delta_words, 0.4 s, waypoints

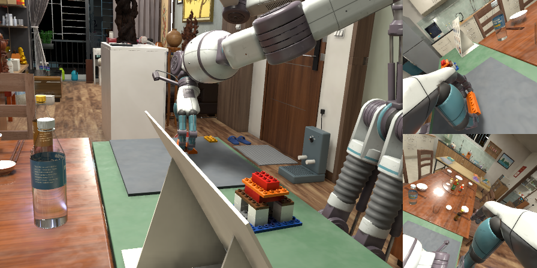R -94 -115 1281, 0 100 0, -98 0 -18, 119, tips 21 -14 152, 30 130 154, 6 130 155. L -38 321 1153, -1 100 -2, -23 1 97, 55, tips 21 -21 153, 34 -98 155, 9 -95 154. Camera 398, 1 25 97, 100 -5 0

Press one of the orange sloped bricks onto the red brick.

R near 1 tipaway 0 L right 27 up 18 near 52 cw 25 close 15t502474495i498515498m500511497
